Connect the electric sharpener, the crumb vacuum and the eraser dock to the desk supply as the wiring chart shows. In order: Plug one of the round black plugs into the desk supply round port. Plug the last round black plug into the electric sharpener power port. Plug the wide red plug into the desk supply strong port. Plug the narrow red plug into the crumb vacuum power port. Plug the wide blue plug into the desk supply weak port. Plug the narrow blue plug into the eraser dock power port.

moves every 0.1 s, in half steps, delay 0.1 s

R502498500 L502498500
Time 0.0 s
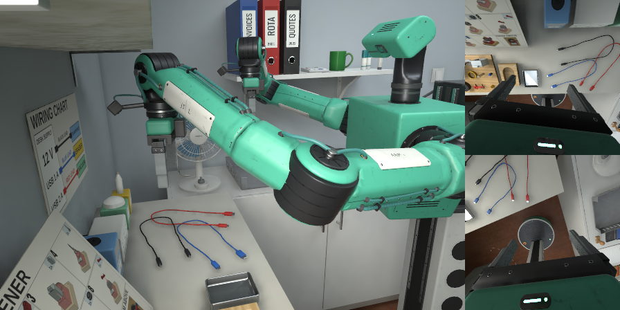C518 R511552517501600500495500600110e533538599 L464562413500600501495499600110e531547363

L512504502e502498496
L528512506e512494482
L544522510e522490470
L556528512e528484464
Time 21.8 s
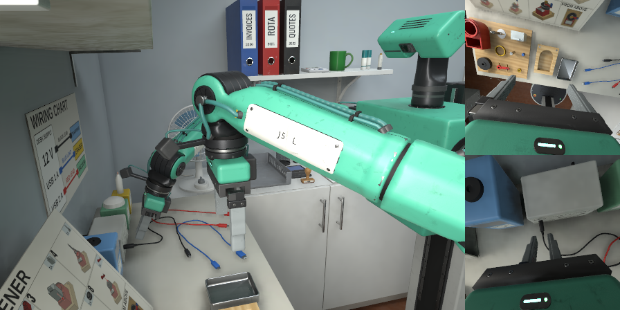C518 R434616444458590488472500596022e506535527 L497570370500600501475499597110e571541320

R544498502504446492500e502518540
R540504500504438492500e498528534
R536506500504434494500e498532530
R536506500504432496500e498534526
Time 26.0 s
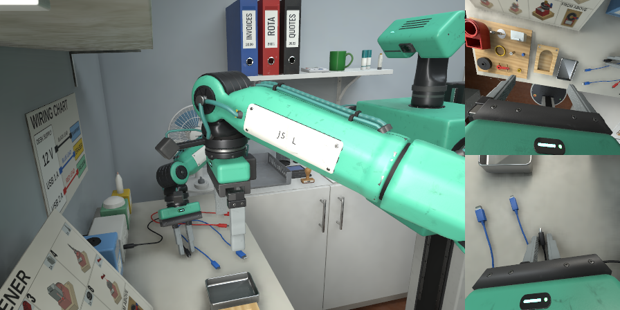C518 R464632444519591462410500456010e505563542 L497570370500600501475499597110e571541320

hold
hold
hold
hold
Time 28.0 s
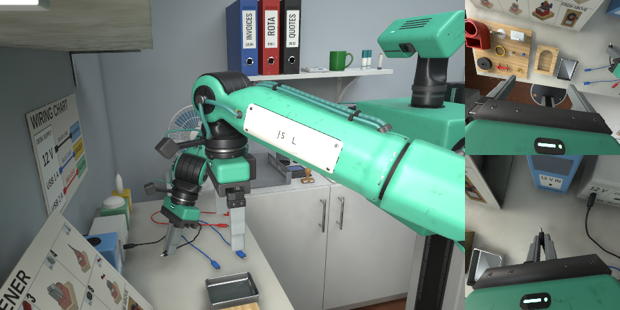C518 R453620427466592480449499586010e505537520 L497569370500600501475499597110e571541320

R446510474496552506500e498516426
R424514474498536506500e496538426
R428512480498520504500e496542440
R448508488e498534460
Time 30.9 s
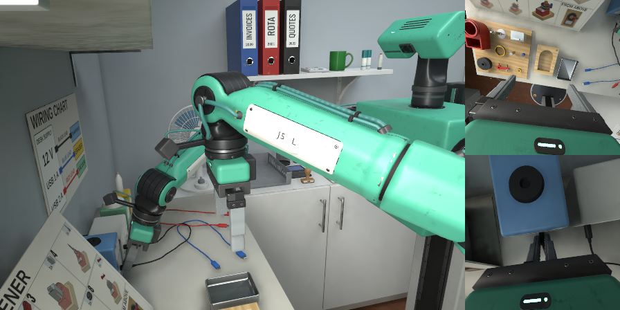C518 R430623419458590490476499597010e504548500 L497570370500600501475499597110e571541320

hold
R502498502498500502500
R504498502
hold
hold
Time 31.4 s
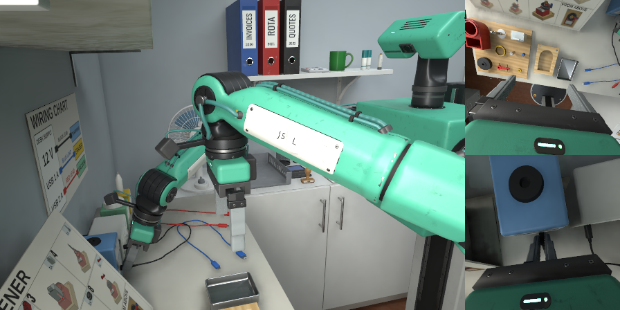C518 R430623419458590489476500597010e504547500 L497570370500600501475499597110e571541320

hold
hold
R506498502500500500517
hold
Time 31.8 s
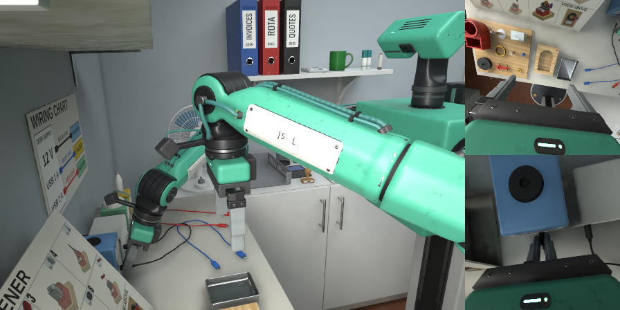C518 R431623419458590489476500597024e504547500 L497570370500600501475499597110e571541320

hold
hold
R502492504
R510476506
R520464506
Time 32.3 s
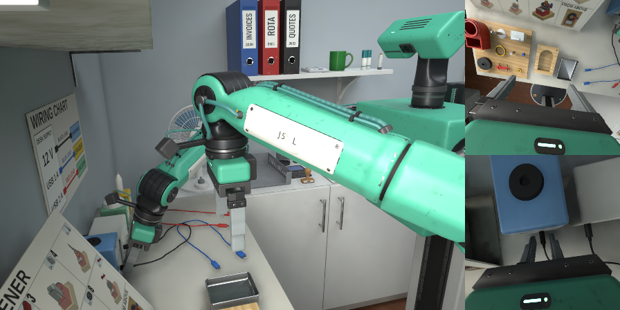C518 R431622419458590490476500597027e504546501 L497570370500600501475499597110e571541320

R528466508
R534476512
R542482516500494498500e502474524
R546486526502484494500
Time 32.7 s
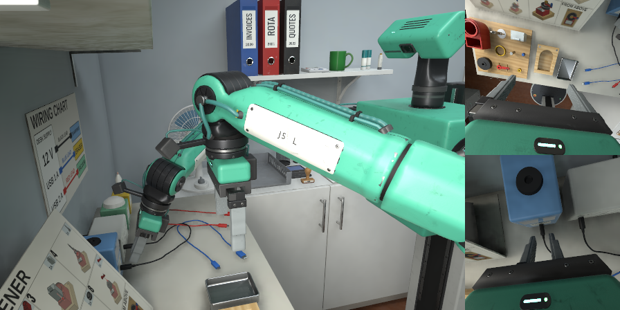C518 R437616421458590489475500597027e505539507 L497570370500600501475499597110e571541320

R550488542504466490500
R550494554506448484500
R546496562510438482500
R542500564512434484500e500518566
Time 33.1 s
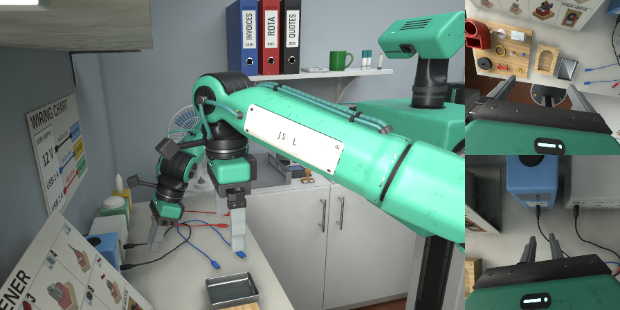C518 R447615430470594483448500586027e504539523 L497569370500600501475499597110e571541320

R542502564514432486500e502518558
R544502564514432488500e504516554
R546500566512432492500e506514554
R546500568512430496500e508512552
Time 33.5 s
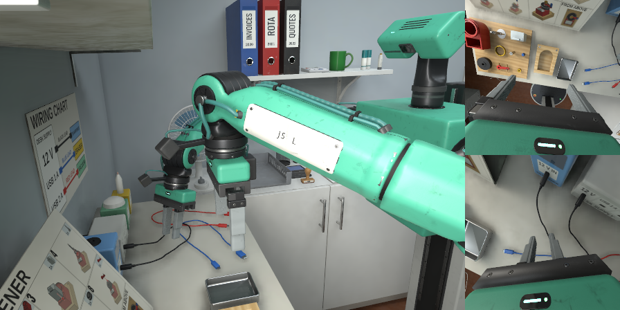C518 R456615444489598482413500550027e506541537 L497569370500600501475499597110e571541320

R544500568510432498500e510512552
R544500566506432498500e512510552
R546500568504432500500
R546500568500432500500
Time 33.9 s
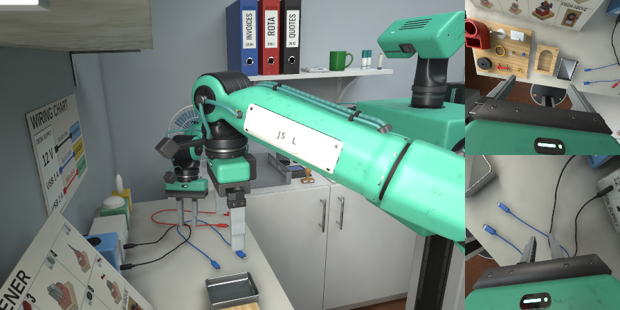C518 R466616458500599485400500500027e509542550 L497570370500600501475499597110e571541320

R546500570496434500500
R544498570494434498500e526518564
R544498572492432496500e528516560
R544498570490432494500e530522560
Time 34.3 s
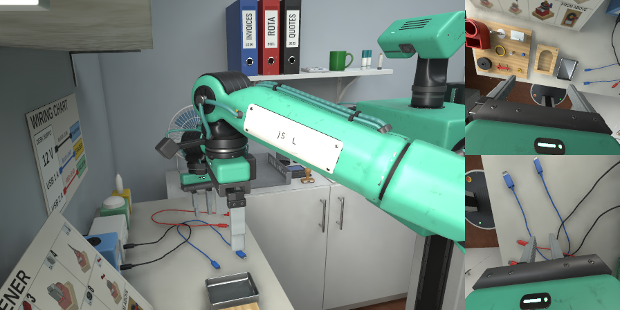C518 R475616473509598484412500452027e515546566 L497569371500600501475499597110e571541320

R544498570488432490500e528524552
R542500572490432486500e526520544
R542502572490434484500e520520532
R540510568492436484500e514520522
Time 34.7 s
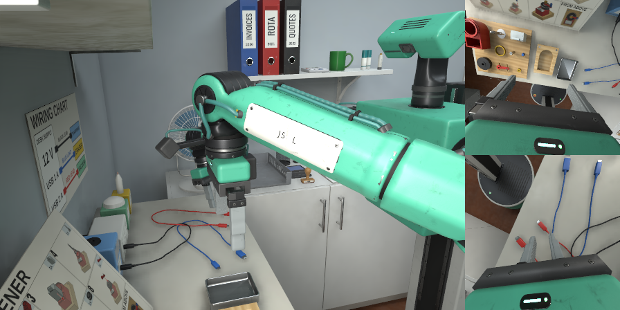C518 R485616489526595484447500415027e522551577 L497569371500600501475499597110e571541320

R534526558494444484500
R524540544496458486500
R514544522498478492500
R506534506
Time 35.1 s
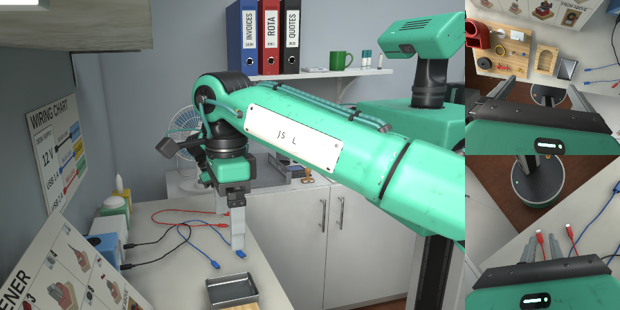C518 R491623500541591492481499402027e523556579 L497569371500600501475499597110e571541320

R502516500
hold
hold
hold
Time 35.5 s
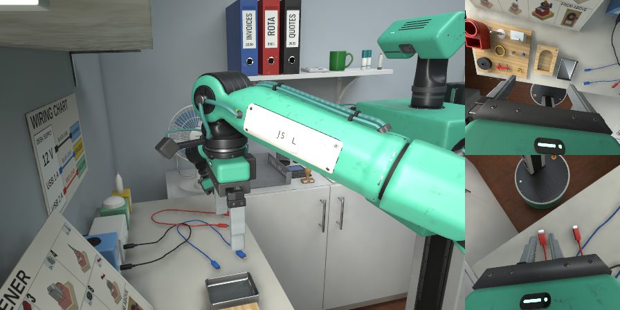C518 R491626501541591492482500402027e523557579 L497569371500600501475499597110e571541320

hold
hold
R502498498
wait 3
R502502500
R502506502500498500500
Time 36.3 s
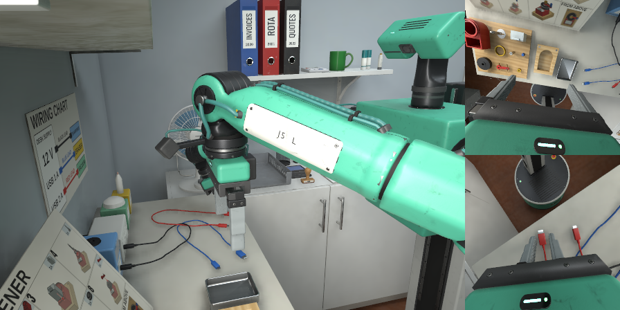C518 R491627500541591492482500402027e523557579 L497569371500600501475499597110e571541320

R500508502
R498508502
R500508502
R502508502
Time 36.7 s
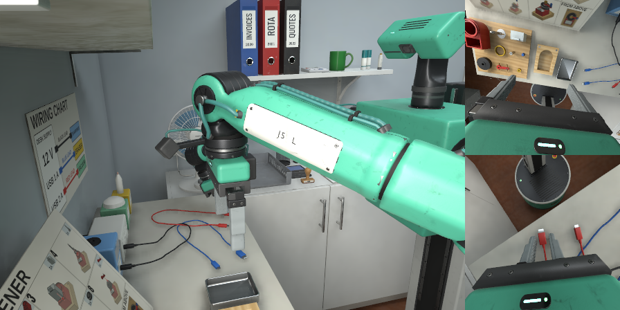C518 R490629501542591493483500401027e523558578 L497569371500600501475499597110e571541320

R502508500
R502510498
R502510498
R502510500e494498492
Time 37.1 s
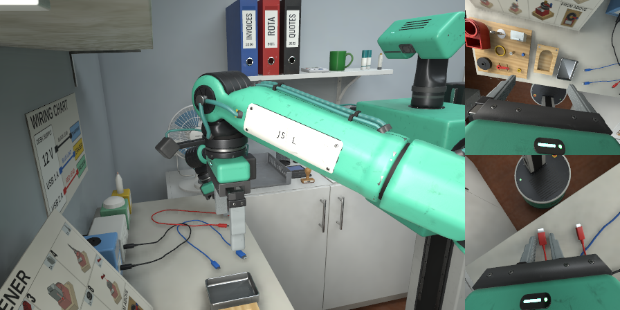C518 R490631501542591493483500401027e522559578 L497569371500600501475499597110e571541320

R502508500
R502498500
hold
hold
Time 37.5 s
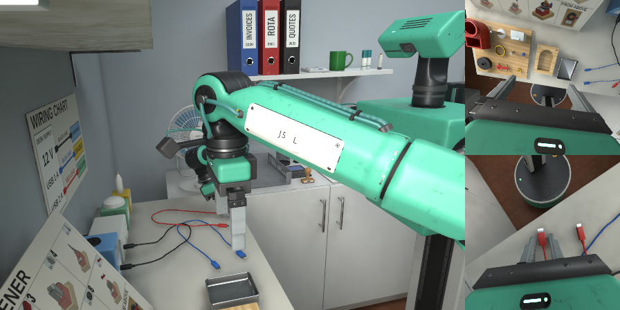C518 R490631501542591493483500401027e522558578 L497570370500600501475499597110e571541320

hold
hold
hold
R504498500500500500473
hold
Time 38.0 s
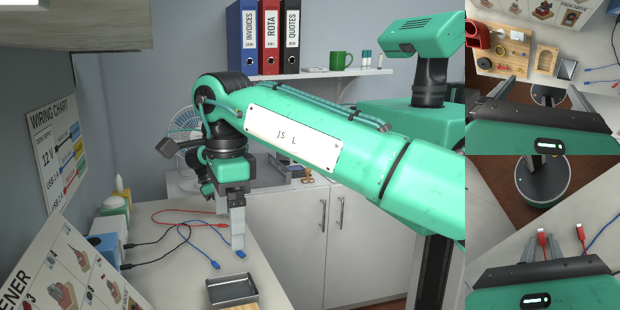C518 R490631501542591493483500401027e522558578 L497569371500600501475499597110e571541320

hold
hold
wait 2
R502494500
R502474500
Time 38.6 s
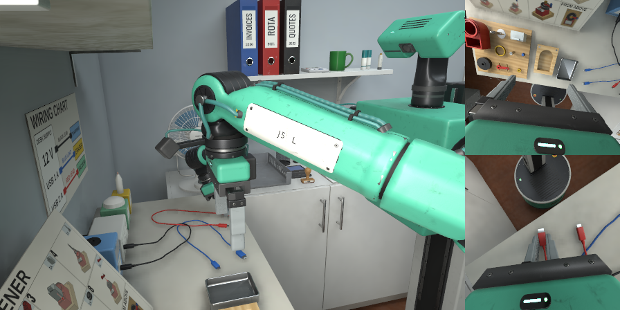C518 R490631501542591493483500401015e522558578 L497569371500600501475499597110e571541320

R500452500500502502500
R494436494502514506500
R486434488504528510500
R476454478506546514500
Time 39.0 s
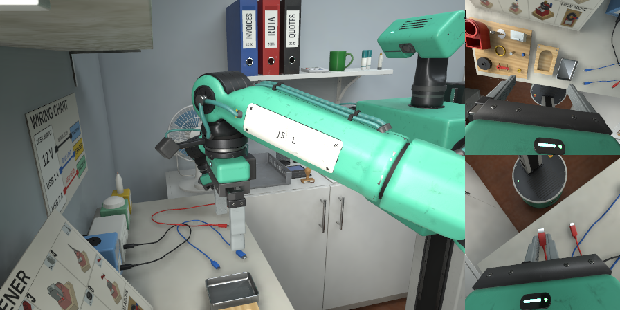C518 R489619500537592490473500404015e524554580 L497569371500600501475499597110e571541320

R466480472506558516500
R460494470508564516500
R460500470510568514500e490482484
R460504470512568512500
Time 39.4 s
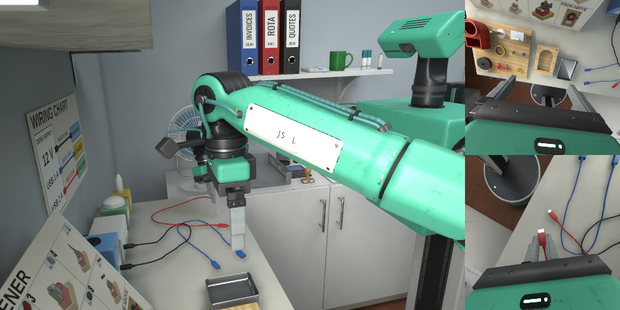C518 R480617493519597483432501427015e524551579 L497570371500600501475499597110e571541320

R460502470512568510500
R460502472510568506500
R458502474508568504500
R458504474504568502500e476490462
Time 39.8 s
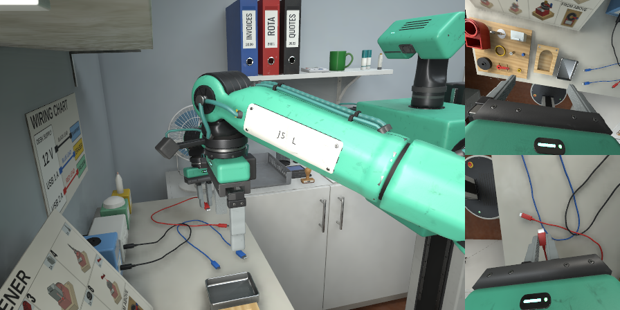C518 R471618487505599485405501470015e519549573 L497569370500600501475499597110e571541320

R458502474502568500500e478486462
R458500474500566500500
R458502474496566500500
R458502478492568502500
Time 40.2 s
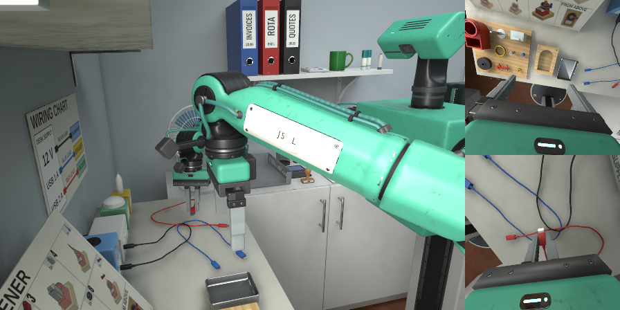C518 R461619482497599485402500520015e515547566 L497570370500600501475499597110e571541320

R458500478490568504500e488498478
R460500478488568506500e490494480
R460500478486568508500e490496480
R460500480486568512500e492498482
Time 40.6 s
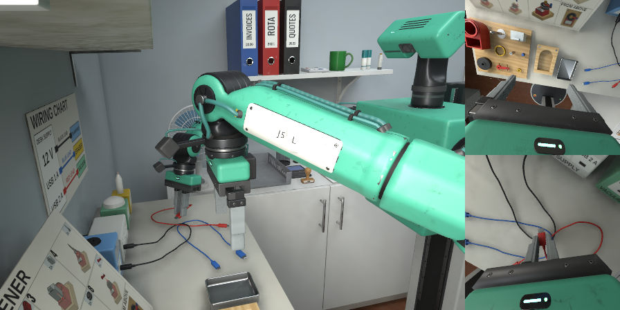C518 R451620477484597482425500566015e514546562 L497569370500600501475499597110e571541320

R456500478486568516500e488498474
R446504476488566518500e482498460
R432506474490560518500e476498444
R420510472494544514500
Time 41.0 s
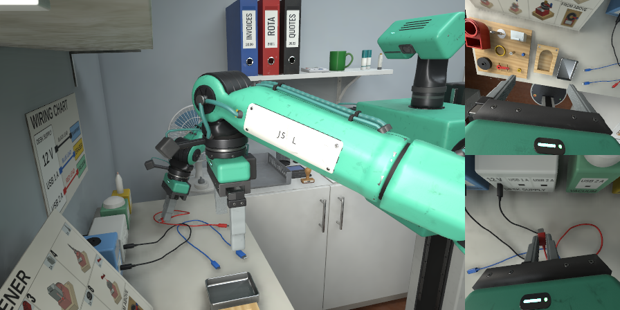C518 R439621472463592486464500593015e510545555 L497569370500600501475499597110e571541320

R418512474496526508500
R436510482498512504500
R458504492
R482500498
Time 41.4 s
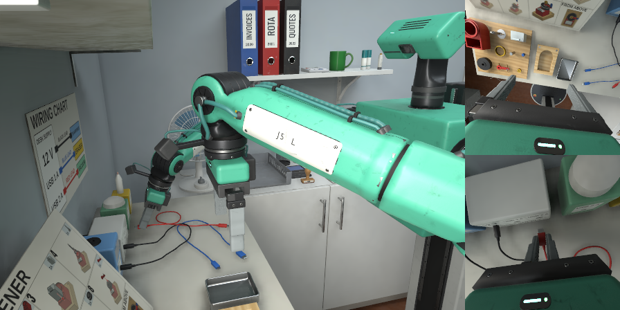C518 R424623468458590490476500597015e506549544 L497570370500600501475499597110e571541320

R498498500
hold
hold
hold
R498498500
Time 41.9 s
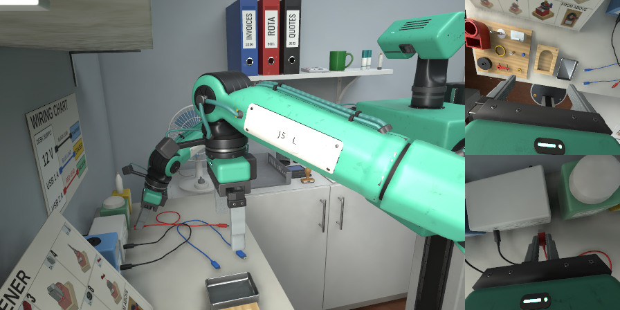C518 R424623468458590490476500597015e506550543 L497569370500600501475499597110e571541320

R494498498
R492498496
R490498498
R490498498
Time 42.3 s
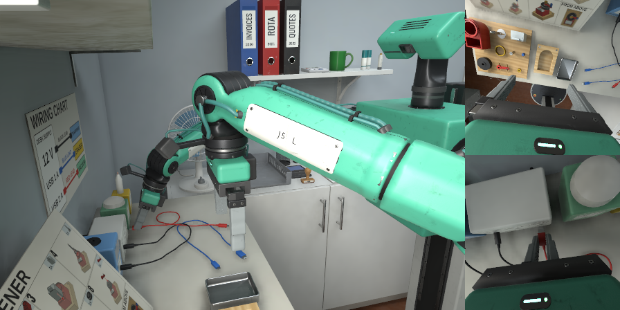C518 R422623467458590490476500597015e505550541 L497570370500600501475499597110e571541320

R492498498
R492498498
R492498498
R490498498e496502482
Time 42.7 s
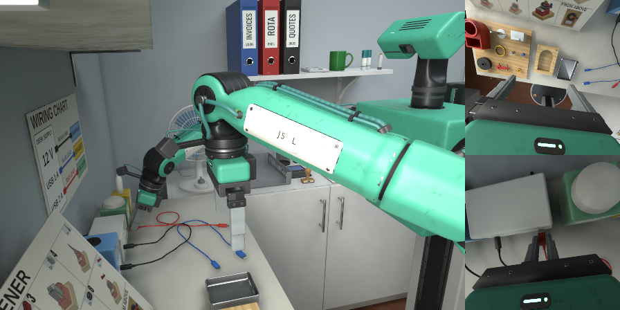C518 R420623466458590490476500597015e505551540 L497569370500600501475499597110e571541320

R486498498
R484498498
R484498496
R502500500500500500500
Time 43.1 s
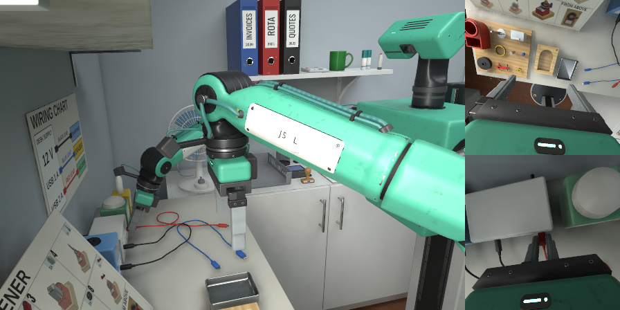C518 R418623466459591490476500597015e504551537 L497569370499600501475499597110e571541320

R500498502
R500498500500500502500
R500498500
hold
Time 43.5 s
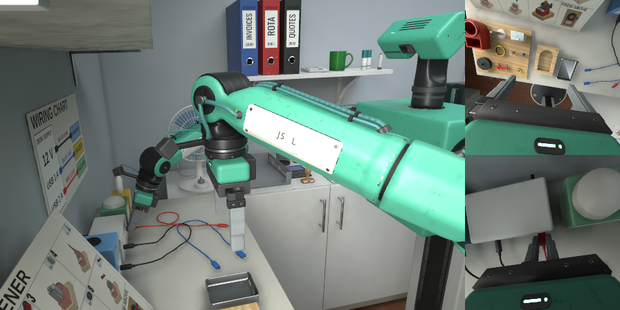C518 R418623466459591490476500597015e504551538 L497570370500600501475499597110e571541320

hold
R500498500498500504500
R502498500
R504498502
hold
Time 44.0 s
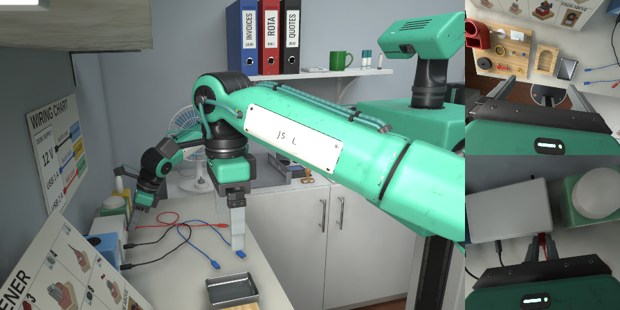C518 R418623466458590490476500597015e505551539 L497570370500600501475499597110e571541320

hold
hold
hold
R504498500500500500515
R504498500500500500510
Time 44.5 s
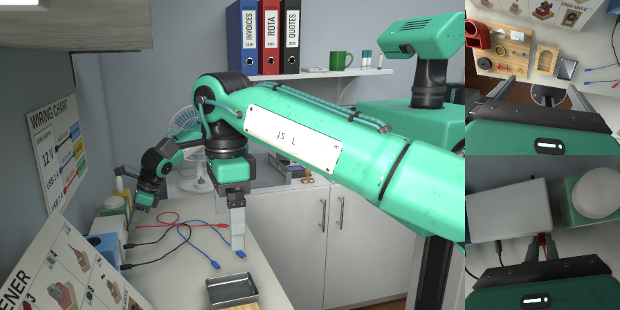C518 R418623466457590489476500597015e505551539 L497570370500600501475499597110e571541320

hold
hold
R504494502
R512478504
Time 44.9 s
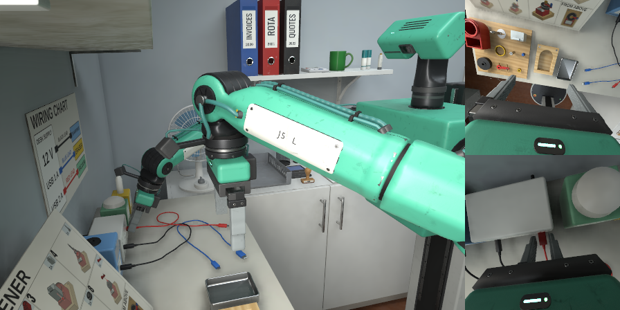C518 R419623466457590489476500597025e505551539 L497569370500600501475499597110e571541320

R518464506
R526466508
R534476506500498498500
R544482510502492498500e510484526
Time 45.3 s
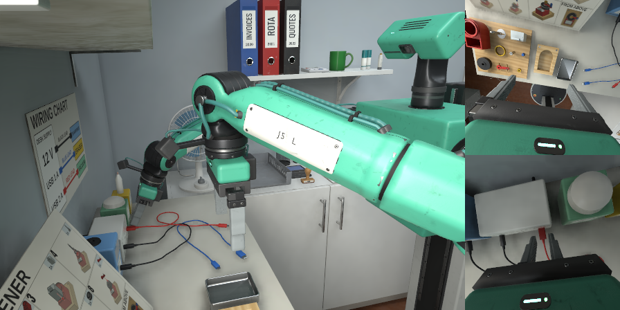C518 R423618467457590489476500597025e506547544 L497569370500600501475499597110e571541320

R552484512502484496500e512484532
R556488512504466490500
R554492508508448484500
R552500506510436482500
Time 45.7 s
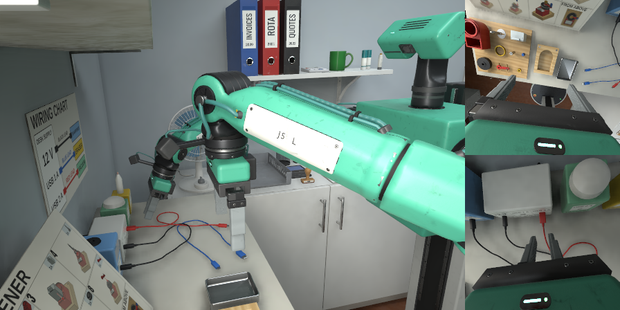C518 R434615469465592485458499591025e509545552 L497569370500600501475499597110e571541320

R550502506512432484500
R550500506514432486500e498506498
R550500506514432488500e496502492
R550498506514432492500e498504496
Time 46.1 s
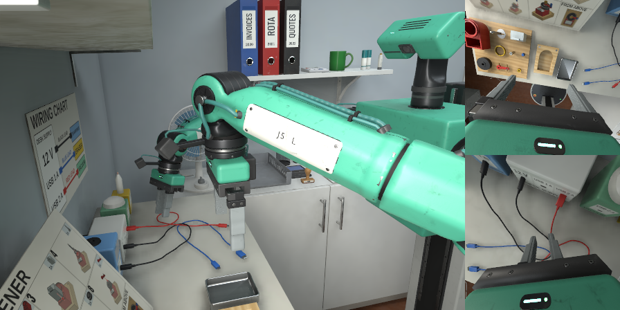C518 R444616471486597481419500559025e510547554 L497570370500600501475499597110e571541320

R552500508512432496500e500506502
R552500508508430498500e504506510
R552500508506430500500e504510512
R552500510504432502500e504506512
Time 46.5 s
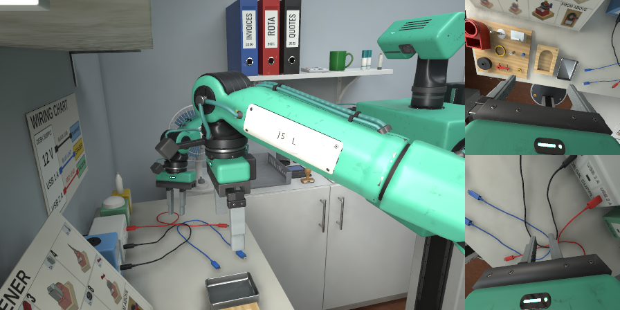C518 R455616472498599485401500511025e511548557 L497570370500600501475499597110e571541320

R552498510500432500500
R552496512496432500500
R552498512494432498500
R552498514492432496500e506514516
